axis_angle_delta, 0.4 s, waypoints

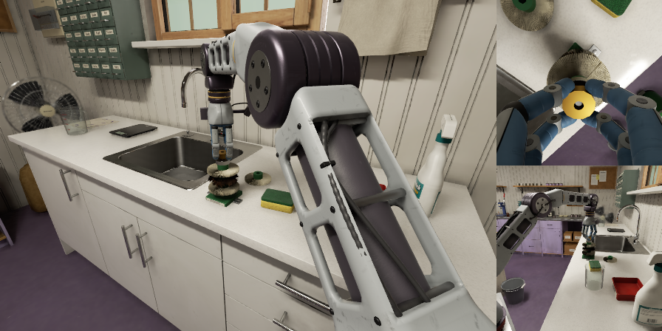R 987 77 148, 0 1 -100, -100 7 0, 10, tips 21 -12 144, 18 14 146, -18 8 144, -18 -10 145. Base. Head -14 24. Camera 331 167 407, 88 -23 -41, -25 -97 0

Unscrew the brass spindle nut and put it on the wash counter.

position: 0.0 -0.1 0.2; rotation: 0.00 -0.01 -1.00 3.0; gripper: 0.0; thumb: -0.1 0.4 -0.2; index: 0.0 -1.4 -0.6; middle: 0.0 -0.8 -0.4; ring: 0.0 0.9 -0.5
base: 0.0 0.0 0.0
head: 0.2 0.0
